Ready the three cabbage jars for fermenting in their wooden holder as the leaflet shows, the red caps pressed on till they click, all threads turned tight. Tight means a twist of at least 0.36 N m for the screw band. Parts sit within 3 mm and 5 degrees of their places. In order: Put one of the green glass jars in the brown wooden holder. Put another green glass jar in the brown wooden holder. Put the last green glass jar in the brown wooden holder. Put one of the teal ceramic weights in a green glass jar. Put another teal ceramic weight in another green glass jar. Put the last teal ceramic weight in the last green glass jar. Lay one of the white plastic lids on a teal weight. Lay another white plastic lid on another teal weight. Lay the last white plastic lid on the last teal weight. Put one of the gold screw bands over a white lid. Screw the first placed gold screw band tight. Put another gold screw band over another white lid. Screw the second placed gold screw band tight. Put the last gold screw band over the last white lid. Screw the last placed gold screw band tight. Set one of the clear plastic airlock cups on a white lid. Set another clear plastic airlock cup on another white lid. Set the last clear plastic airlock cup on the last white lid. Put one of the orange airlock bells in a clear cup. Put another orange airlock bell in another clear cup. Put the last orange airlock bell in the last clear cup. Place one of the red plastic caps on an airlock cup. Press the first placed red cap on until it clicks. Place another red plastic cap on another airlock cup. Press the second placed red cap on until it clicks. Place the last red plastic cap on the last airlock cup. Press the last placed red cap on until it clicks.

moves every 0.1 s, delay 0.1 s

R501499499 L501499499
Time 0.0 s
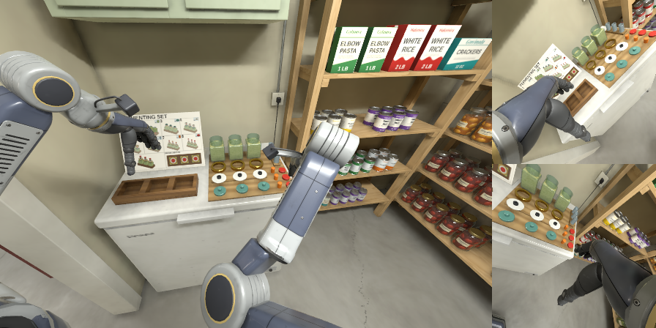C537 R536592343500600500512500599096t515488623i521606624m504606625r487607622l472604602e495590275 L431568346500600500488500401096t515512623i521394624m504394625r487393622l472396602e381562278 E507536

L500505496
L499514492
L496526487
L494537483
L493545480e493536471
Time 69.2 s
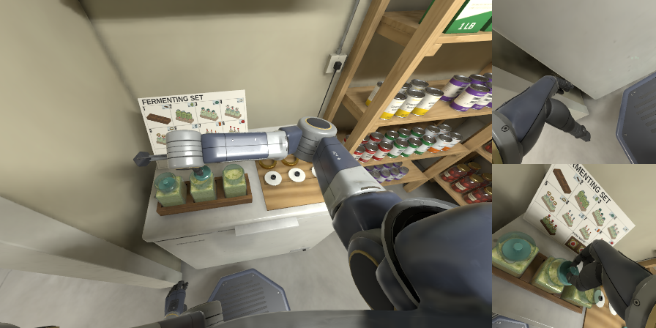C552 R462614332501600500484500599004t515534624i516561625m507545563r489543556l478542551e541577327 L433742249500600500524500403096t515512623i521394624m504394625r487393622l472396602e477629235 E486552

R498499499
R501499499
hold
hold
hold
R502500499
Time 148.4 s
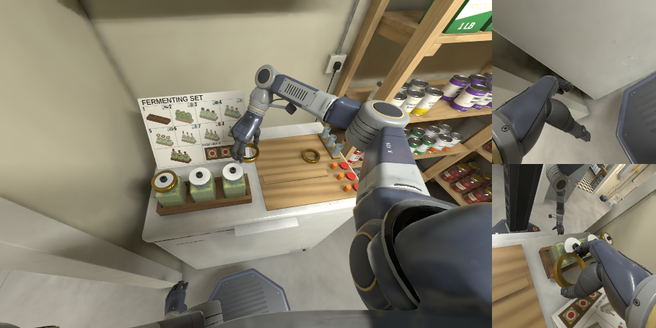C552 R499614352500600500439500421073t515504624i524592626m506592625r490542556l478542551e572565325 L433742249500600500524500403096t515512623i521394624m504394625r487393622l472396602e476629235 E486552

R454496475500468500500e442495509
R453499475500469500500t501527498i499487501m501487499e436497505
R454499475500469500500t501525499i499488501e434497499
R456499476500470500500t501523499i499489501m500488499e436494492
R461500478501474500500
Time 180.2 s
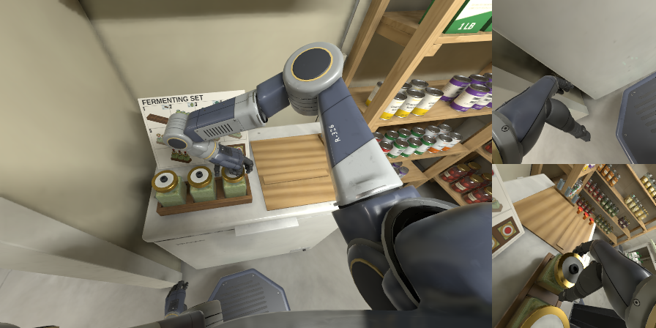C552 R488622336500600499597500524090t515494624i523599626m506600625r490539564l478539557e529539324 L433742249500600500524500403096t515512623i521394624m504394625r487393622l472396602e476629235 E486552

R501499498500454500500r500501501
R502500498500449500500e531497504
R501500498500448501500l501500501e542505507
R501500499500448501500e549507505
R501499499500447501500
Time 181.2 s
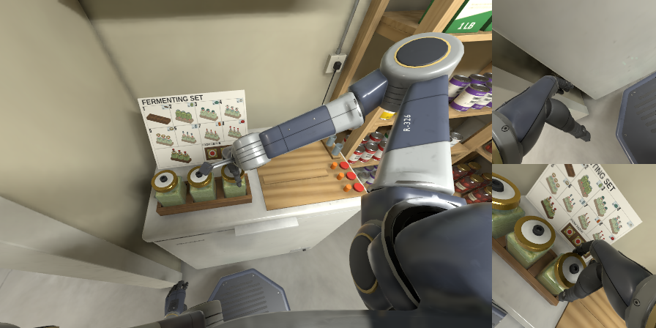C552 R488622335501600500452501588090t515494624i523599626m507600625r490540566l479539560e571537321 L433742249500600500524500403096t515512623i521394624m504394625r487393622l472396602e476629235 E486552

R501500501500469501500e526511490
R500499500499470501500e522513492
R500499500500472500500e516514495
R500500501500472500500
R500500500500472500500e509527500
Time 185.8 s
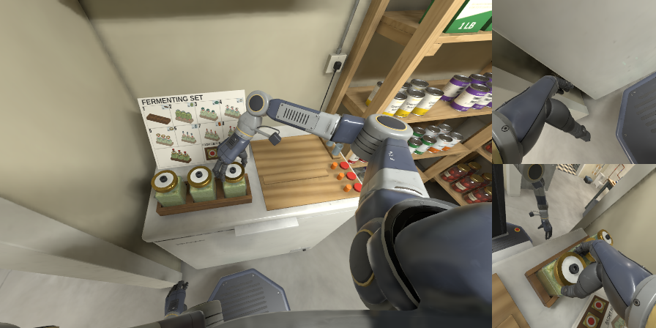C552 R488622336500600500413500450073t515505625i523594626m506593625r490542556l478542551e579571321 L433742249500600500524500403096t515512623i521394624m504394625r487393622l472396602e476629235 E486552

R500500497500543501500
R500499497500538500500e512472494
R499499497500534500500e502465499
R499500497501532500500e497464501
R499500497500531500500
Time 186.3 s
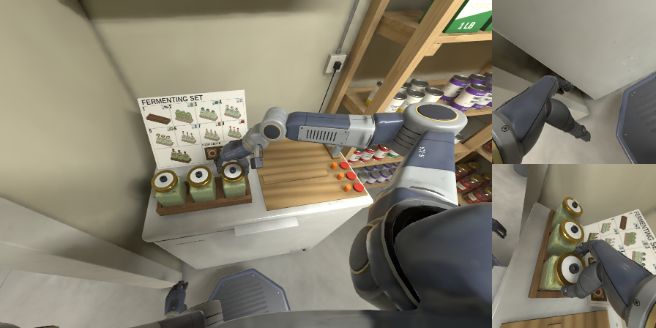C552 R489622336500600500403500526073t515505625i524594626m506593625r490543556l478542551e589559316 L433742249500600500524500403096t515512623i521394624m504394625r487393622l472396602e476629235 E486552

R499500497500532500500
R499500498500534500500
R498500498500537500500
R498499498500543499500e464511519
R498499498500548499500e453508522
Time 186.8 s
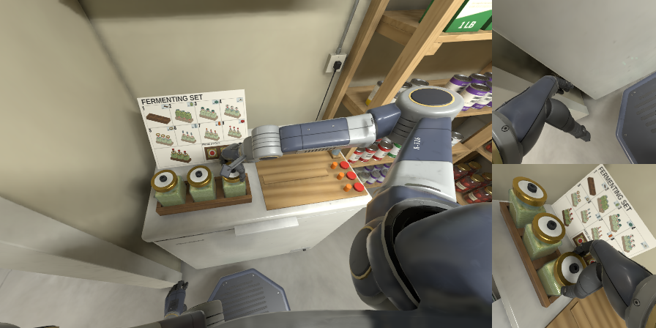C552 R489622336500600500437500578073t515505625i524594626m506593625r490543556l478542551e583555320 L433742249500600500524500403096t515512623i521394624m504394625r487393622l472396602e476628235 E486552

R497500499500551500500e445509520 Le497498499
R497500499500552500500
R498500498500552499500e443508511
R499500499499552498500e443484505
R499500500499552498500e448468500
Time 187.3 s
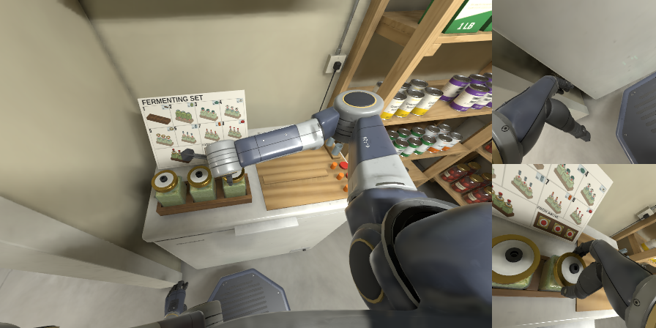C552 R488623336499600500526500597073t514504625i523593626m506592625r490543556l478542551e555561329 L433742249500600500524500403096t515512623i521394624m504394625r487393622l472396602e476629235 E486552

R499500500500551499500e454467495
R499499500500546500500i499488501m500487499e463470492
R500499500499539500500e471475491
R500499500499532500500e478481492
R500499500499527500500t506530497i498487500m500485498e483486493
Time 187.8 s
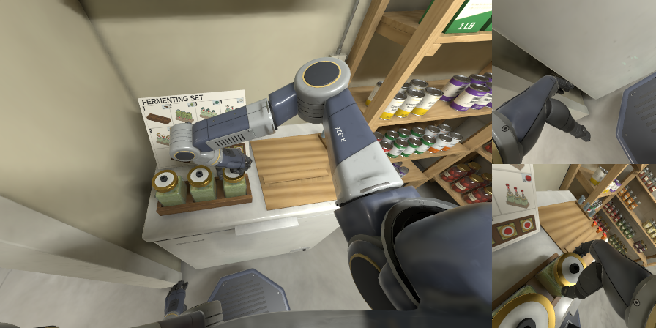C552 R488623336500600500591500542073t513504625i524593626m506593625r490543556l478542551e534545327 L433742249500600500524500403096t515512623i521394624m504394625r487393622l472396602e476629235 E486552

R500499499499521500500e488492495
R500499498499515500500t512529498m498483498
R501499496499509500500t512527498i496489500
R501499495t513526499m497484499
Rt514525499i496490501
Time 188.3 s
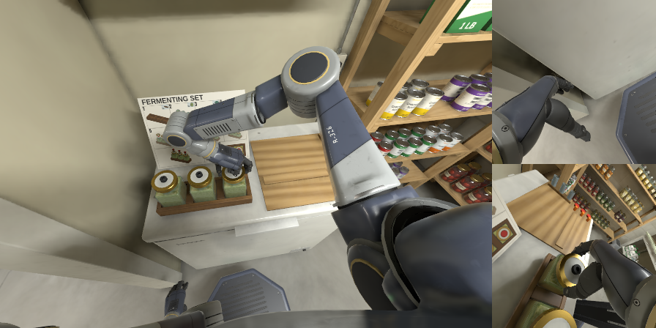C552 R488623336500600500599500511073t510505624i525592626m508594625r490543556l478542551e529541324 L433742249500600500524500403096t515512623i521394624m504394625r487393622l472396602e476628234 E486552

hold
Rt508515500i497494501m498491500
Rt500503500i500498500m500498500
Rt498499500i500501500m500501500
Rt498498500i500502500m500502500
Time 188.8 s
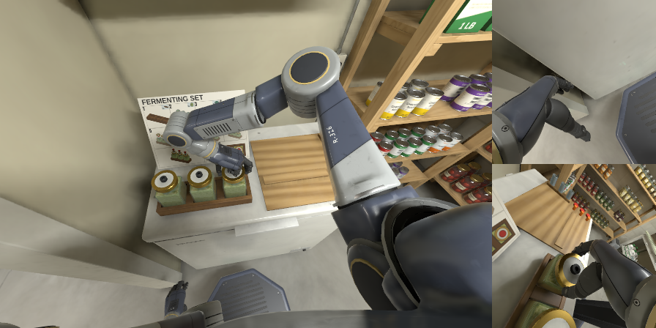C552 R488623336500600500599500510075t512504625i526593626m508595625r490543556l478542551e529541324 L433742249500600500524500403096t515512623i521394624m504394625r487393622l472396602e476629235 E486552

Rt499497500i500503500m500503500
Rt500492500i500505500m500506500r500499501l500499501
Rt502493500i499505500m499504500r500499502
Rt503495500i498501500m499501500r500500505l501498505
R500496499t503499500m499499500r500499504l501499504
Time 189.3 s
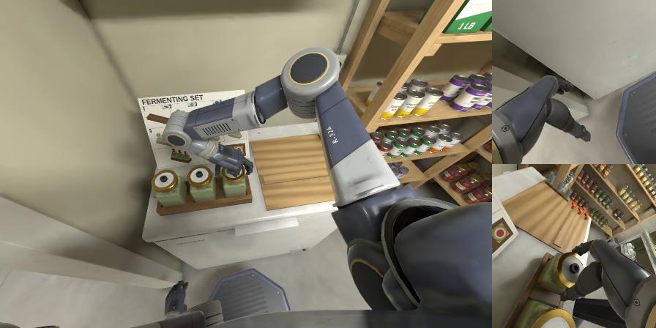C552 R488623336500600499600500509091t512495625i525601626m508601625r490542557l478541552e529541324 L433742249500600500524500403096t515512623i521394624m504394625r487393622l472396602e476629235 E486552

R500486499r500499507l501498504
R504476500501499501500t501505500i500497499m499494500r500499506l500499505
R512467504501497501500t501510500i500490500m499488500
R524470508500494500500t501510500i500490500m500488500e525476496
R538487514499491500500t500509500i500490500m500488500e534481498
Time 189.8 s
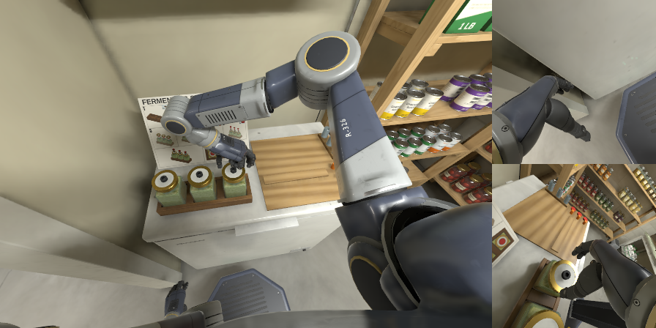C552 R491611338499600500599501512074t515502625i524591626m506591625r490541566l479538560e533536324 L433742249500600500524500403096t515512623i521394624m504394625r487393622l472396602e476629235 E486552

R547504518500489500500t500509500i500491500m500489500e541489499
R550510520500488500500t500509500i500491500m500495500e547501501
R550511520500488500500t500507500i500496500m500496500e549507500
R549511519500488500500t500502500i500497500e551512498
R549511519500488499500t500498500m500499500e551516495
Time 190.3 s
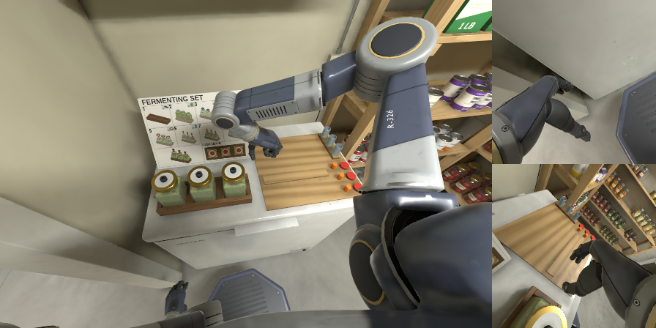C552 R516614348499600499594501533050t515514625i524579626m506579626r490541566l479539560e556532323 L433742249500600500524500403096t515512623i521394624m504394625r487393622l472396602e476629235 E486552

R549510519501488499500t500503499i500496499m500497499r500500499l500501499e553519490
R549510519501489500500t500501500i500499500m500499500r500499500e553525486
R549511519500489500500t500502500e549524482
R548511520500488500500i500501500l501500501e546519477
R548511519501488500500e542519474
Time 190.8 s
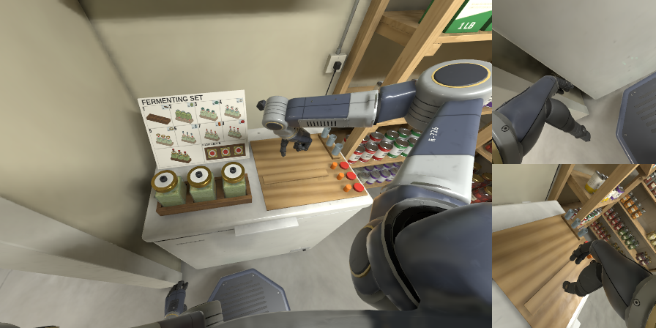C552 R544620359500600499585501553047t515515625i524577626m506578625r490540566l478539559e585542316 L433742249500600500524500403096t515512623i521394624m504394625r487393622l472396602e476629235 E486552

R548510519501488500500
R549510519501488500500
R549511519501488500500e524502474
R548511520501488500500
R548510520501488500500
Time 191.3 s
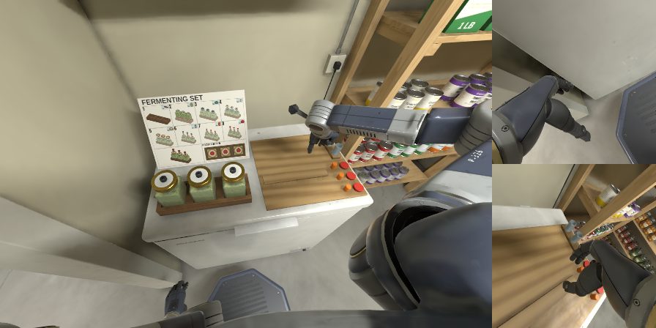C552 R571627370500600499570501571047t515516625i524577625m506578625r490540566l479539560e604548301 L433742249500600500524500403096t515512623i521394624m504394625r487393622l472396602e476629235 E486552

R548510519500488500500e514506481
R548510519500489500500e510507486
R547510520501489500500e509510487
R542509517501490500500e506512492
R531506512501492500500e503510497
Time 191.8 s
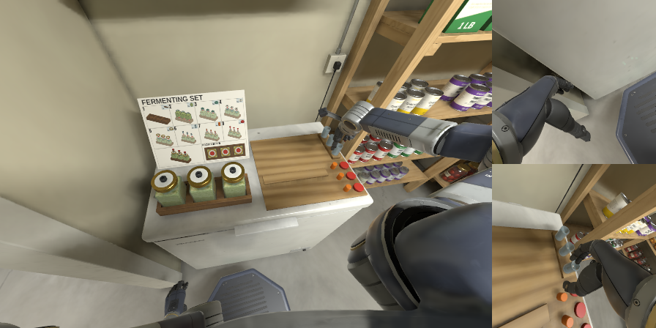C552 R597633381500600499552501585047t515516625i524577625m506578625r490540566l479539560e611553291 L433742249500600500524500403096t515512623i521394624m504394625r487393622l472396602e476628235 E486552

R518503508501495500500
R507501503
hold
hold
hold
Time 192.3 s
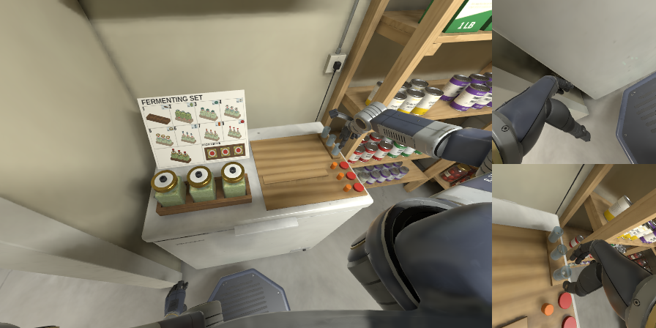C552 R604635384500600499547501588047t515516625i524577625m506578625r490540566l479539560e612556290 L433742249500600500524500403096t515512623i521394624m504394625r487393622l472396602e476629235 E486552

hold
R498498499
hold
R498498499
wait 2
R499509499
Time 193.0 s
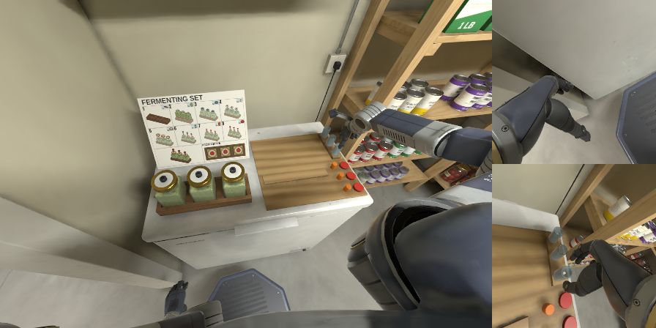C552 R604634384500600499547500588047t515516625i524577625m506578625r490540566l479539560e612556290 L433742249500600500524500403096t515512623i521394624m504394625r487393622l472396602e476629235 E486552

R500519499
R500522498
R500519498501501500500e498510503
R499511499
R499503499
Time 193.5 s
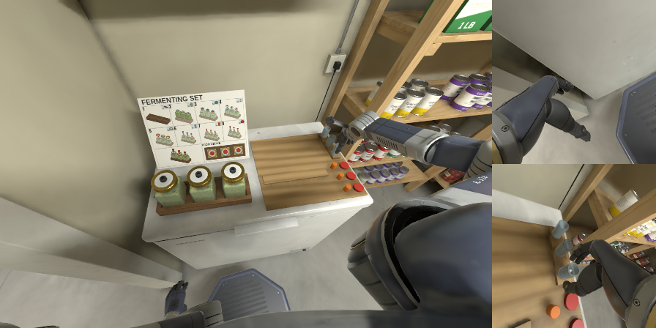C552 R604643384500600500548500588047t515516625i524577625m506578625r490540566l479539560e612561291 L433742249500600500524500403096t515512623i521394624m504394625r487393622l472396602e475629235 E486552

hold
Rt500505500i500496500m500495500
Rt500513500i500488500m500488500
Ri500488500m500488500
Rt500504499i500498499m500498499l500500499
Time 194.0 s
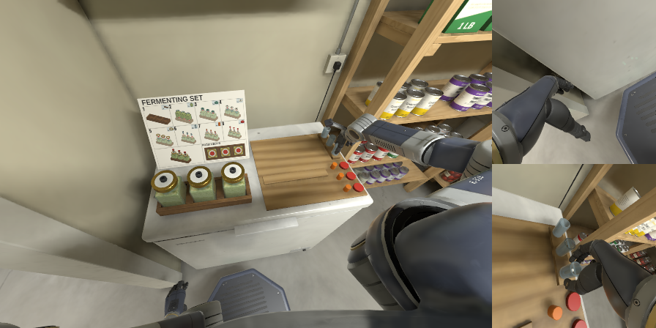C552 R604645384500600500548500588031t515524625i524570626m506570626r490540566l479539560e612562291 L433742249500600500524500403096t515512623i521394624m504394625r487393622l472396602e475629235 E486552

Rt501513496i499495498m500494497r500501498l500500498
Rt502523493i498490497m499490496r500500497l500500497
R499497498t502526491i498486496m499487495r500500497
R499489498r500500497l501500497
R495479498500499500500t502525491i499486496m500487495r500500497
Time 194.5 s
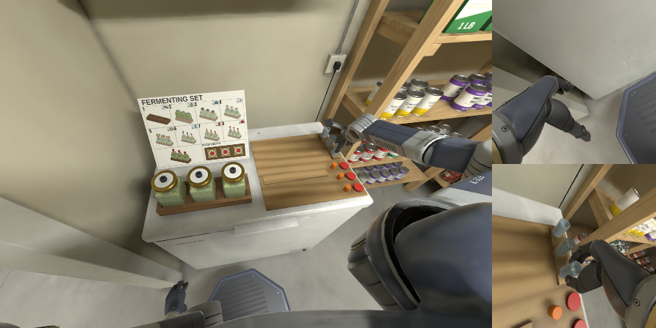C552 R604644384500600500548500588024t516528624i523567625m506567625r491540563l479539557e612561291 L433742249500600500524500403096t515512623i521394624m504394625r487393622l472396602e475629235 E486552

R479476492500497500500r500500497l500500498
R462477486500496500500r500500497l500500498e500481498
R453480483500495500500e498482501
R449483482500495500500m500488496r499501497l500501498e497487503
R448484482500495500500t502523492i497488497l500501498e495489506
